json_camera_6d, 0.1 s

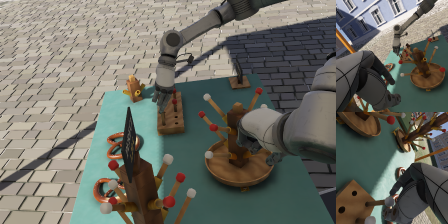R -24 -21 1246, -25 81 53, 0 55 -84, 18, tips 15 26 134, 16 75 136, 7 47 80, -11 44 71. L 185 77 665, 12 63 77, 53 61 -59, 12, tips 15 -31 134, 16 -71 136, 7 -47 80, -11 -44 71. Base. Camera 772, -13 -83 -54
{"right": {"position": [-0.024, -0.021, 1.246], "rotation": [0.967, 0.214, 0.135, -0.004, 0.547, -0.837], "gripper": 0.018, "thumb": [0.015, 0.026, 0.134], "index": [0.016, 0.075, 0.136], "middle": [0.007, 0.047, 0.080], "ring": [-0.011, 0.044, 0.071]}, "left": {"position": [0.185, 0.077, 0.665], "rotation": [0.841, -0.477, 0.256, 0.527, 0.612, -0.590], "gripper": 0.012, "thumb": [0.015, -0.031, 0.134], "index": [0.016, -0.071, 0.136], "middle": [0.007, -0.047, 0.080], "ring": [-0.011, -0.044, 0.071]}, "base": [0.000, 0.000, 0.000]}

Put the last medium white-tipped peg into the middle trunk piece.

{"right": {"position": [-0.024, -0.021, 1.246], "rotation": [0.967, 0.214, 0.135, -0.004, 0.547, -0.837], "gripper": 0.012, "thumb": [0.015, 0.030, 0.135], "index": [0.016, 0.069, 0.136], "middle": [0.007, 0.047, 0.080], "ring": [-0.011, 0.043, 0.071]}, "left": {"position": [0.185, 0.078, 0.665], "rotation": [0.841, -0.477, 0.256, 0.527, 0.612, -0.589], "gripper": 0.012, "thumb": [0.015, -0.031, 0.134], "index": [0.016, -0.070, 0.136], "middle": [0.007, -0.047, 0.080], "ring": [-0.011, -0.044, 0.071]}, "base": [0.000, 0.000, 0.000]}
